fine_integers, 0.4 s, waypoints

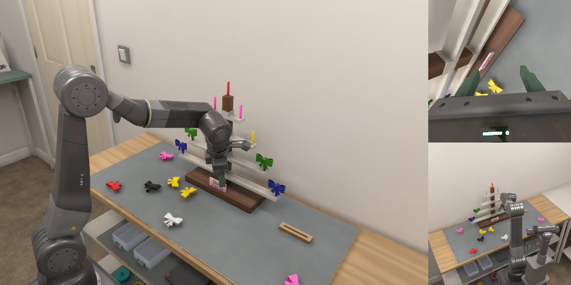R 560 -165 166, 34 13 -93, -70 -63 -34, 76. Base. Camera -160 -703 773, 69 55 -48, 63 -78 2
55956,-16472,16615,-25918,11839,-3709,7565,0,0,0

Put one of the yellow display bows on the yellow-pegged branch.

54863,-10568,11455,-21491,16766,2707,7565,3,25,0
